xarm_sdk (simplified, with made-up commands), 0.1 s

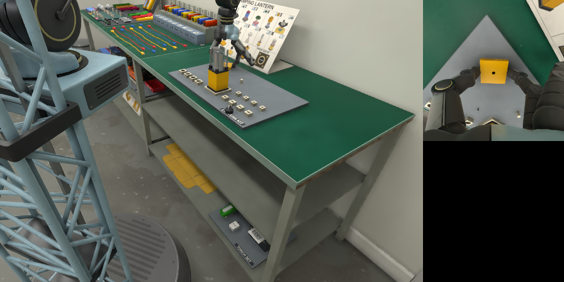R 850 -155 836, 1 -2 -100, 17 -99 2, 57, tips 0 -41 176, 30 123 158, 0 39 180, -30 126 155. Camera -335 -523 1288, 75 27 -60, 36 -93 2
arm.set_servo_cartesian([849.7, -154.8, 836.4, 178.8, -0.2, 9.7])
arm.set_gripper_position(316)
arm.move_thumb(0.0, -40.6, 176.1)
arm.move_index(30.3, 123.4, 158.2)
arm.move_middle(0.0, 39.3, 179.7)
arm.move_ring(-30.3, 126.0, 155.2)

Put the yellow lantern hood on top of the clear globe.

arm.set_servo_cartesian([849.7, -155.3, 836.0, 178.6, -0.2, 9.7])
arm.set_gripper_position(223)
arm.move_thumb(0.0, -34.0, 175.9)
arm.move_index(30.3, 127.4, 154.0)
arm.move_middle(0.0, 26.3, 178.9)
arm.move_ring(-30.3, 126.3, 155.0)
